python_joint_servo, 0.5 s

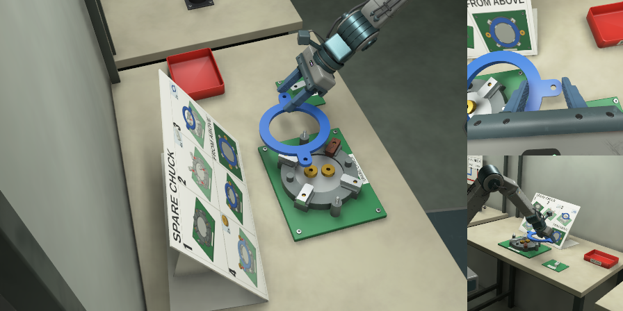R joints 51 30 43 115 -65 4 -141, 642 -113 108, 68 6 -73, 9 -100 1, 54. Torso joints 482. Base. Camera 781 741 938, 0 -64 -77, -100 8 -6
arm.servo_j([0.883, 0.517, 0.750, 1.999, -1.129, 0.073, -2.465])
arm.gripper.move(0.054)
torso.move(0.482)
base.move(0.000, 0.000, 0.000)

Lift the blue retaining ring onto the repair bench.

arm.servo_j([1.014, 0.742, 0.835, 1.727, -1.056, 0.236, -2.643])
arm.gripper.move(0.044)
